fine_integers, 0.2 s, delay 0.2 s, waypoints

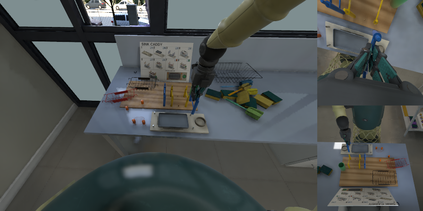R 542 -108 194, 0 0 -100, 11 -99 0, 5. Camera 127 12 575, 64 11 -76, 16 -99 0
54183,-10774,19415,-31352,-1757,-3,456

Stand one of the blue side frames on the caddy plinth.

50399,-12421,14415,-31309,-1761,-17,0
